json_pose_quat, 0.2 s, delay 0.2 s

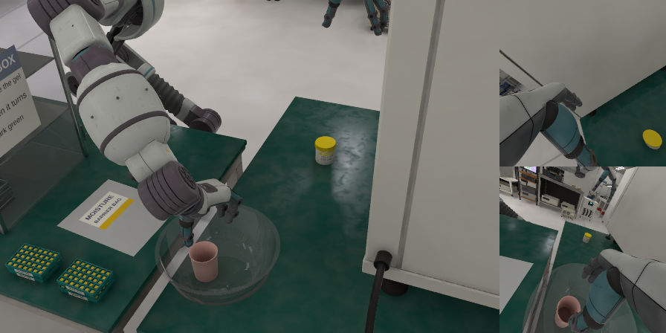R 604 -702 815, -16 7 -98, 34 94 1, 84, tips 21 6 153, 30 110 155, 6 110 155. L 737 -48 1012, 0 0 -100, -100 0 0, 119, tips 22 14 152, 30 -130 154, 6 -130 154. Camera 1086 -1463 1674, -34 71 -62, 92 40 -5
{"right": {"position": [0.604, -0.702, 0.815], "rotation": [0.086, -0.172, -0.981, -0.022], "gripper": 0.084, "thumb": [0.021, 0.006, 0.153], "index": [0.030, 0.110, 0.155], "middle": [0.006, 0.110, 0.155]}, "left": {"position": [0.737, -0.048, 1.012], "rotation": [0.000, -0.707, 0.707, 0.000], "gripper": 0.119, "thumb": [0.022, 0.014, 0.152], "index": [0.030, -0.130, 0.154], "middle": [0.006, -0.130, 0.154]}}

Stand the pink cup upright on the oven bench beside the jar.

{"right": {"position": [0.601, -0.713, 0.810], "rotation": [0.088, -0.160, -0.983, -0.012], "index": [0.030, 0.111, 0.155]}}
